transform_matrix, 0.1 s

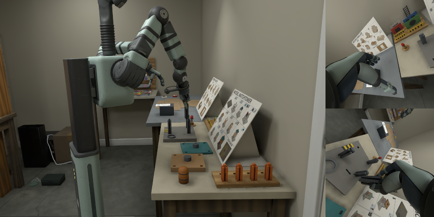R 428 -80 988, 23 -13 -96, 50 87 0, 11, tips 13 19 105, 14 47 106, 6 37 59, -8 34 53. L 421 255 1073, 0 0 -100, -100 0 0, 81, tips 13 10 103, 18 -89 104, 3 -89 105, -11 -90 102. Base. Camera -286 -1162 1267, 46 86 -22, 88 -47 -4
right matrix: -0.834 0.501 0.230 0.428 0.484 0.865 -0.131 -0.080 -0.264 0.002 -0.964 0.988; gripper: 0.011; thumb: 0.013 0.019 0.105; index: 0.014 0.047 0.106; middle: 0.006 0.037 0.059; ring: -0.008 0.034 0.053
left matrix: 0.000 -1.000 -0.003 0.421 -1.000 0.000 0.001 0.255 -0.001 0.003 -1.000 1.073; gripper: 0.081; thumb: 0.013 0.010 0.103; index: 0.018 -0.089 0.104; middle: 0.003 -0.089 0.105; ring: -0.011 -0.090 0.102
base: 0.000 0.000 0.000

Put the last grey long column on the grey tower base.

right matrix: -0.834 0.500 0.231 0.427 0.484 0.866 -0.127 -0.029 -0.264 0.005 -0.965 0.973; gripper: 0.000; thumb: 0.013 0.023 0.104; index: 0.014 0.044 0.106; middle: 0.006 0.037 0.060; ring: -0.008 0.034 0.054
left matrix: 0.000 -1.000 -0.002 0.422 -1.000 0.000 0.001 0.255 -0.001 0.002 -1.000 1.073
